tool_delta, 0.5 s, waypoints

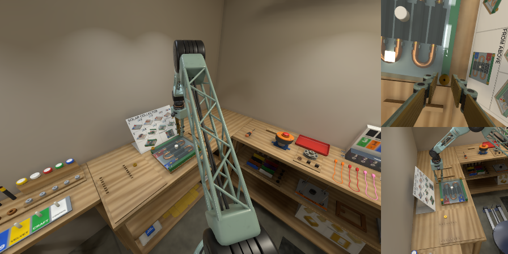R -93 670 977, 0 100 0, -70 0 71, 36. Base. Camera 759, 0 53 85, 100 0 0

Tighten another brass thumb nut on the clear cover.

R500500500500500456464
